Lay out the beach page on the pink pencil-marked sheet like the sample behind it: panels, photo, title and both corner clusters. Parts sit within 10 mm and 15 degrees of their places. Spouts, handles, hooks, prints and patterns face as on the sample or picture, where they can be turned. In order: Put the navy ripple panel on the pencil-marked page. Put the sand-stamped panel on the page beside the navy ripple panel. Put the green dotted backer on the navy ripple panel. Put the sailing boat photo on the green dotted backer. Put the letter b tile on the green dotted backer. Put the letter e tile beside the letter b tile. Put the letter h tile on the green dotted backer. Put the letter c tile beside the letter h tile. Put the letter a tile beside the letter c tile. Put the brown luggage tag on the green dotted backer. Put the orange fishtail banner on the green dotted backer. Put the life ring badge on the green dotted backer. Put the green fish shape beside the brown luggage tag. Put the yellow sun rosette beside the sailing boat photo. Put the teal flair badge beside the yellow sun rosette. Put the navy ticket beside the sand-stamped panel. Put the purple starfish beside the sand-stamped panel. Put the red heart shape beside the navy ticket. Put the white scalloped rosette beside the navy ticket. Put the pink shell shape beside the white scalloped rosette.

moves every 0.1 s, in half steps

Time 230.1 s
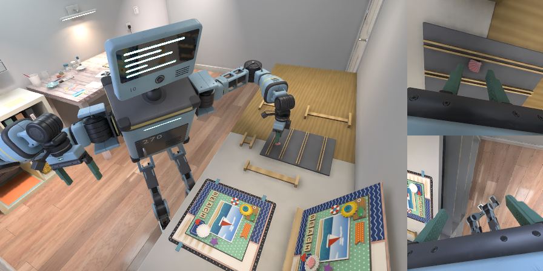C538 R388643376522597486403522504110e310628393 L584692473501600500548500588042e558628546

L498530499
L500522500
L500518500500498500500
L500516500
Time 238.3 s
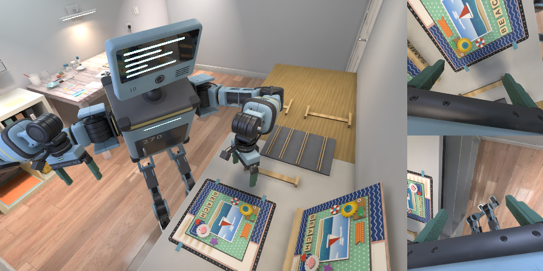C538 R388643376522597486403522504110e310628393 L526654387500600500463500593110e561619452

hold
hold
hold
hold
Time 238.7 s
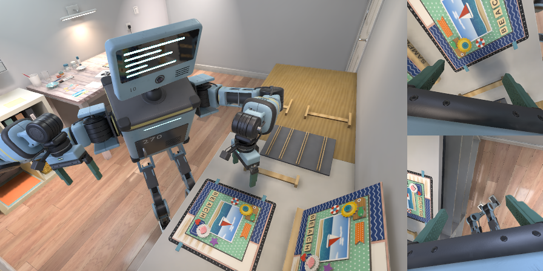C538 R388643376522597486403522504110e310628393 L526654387500600500463500593110e561619452

done
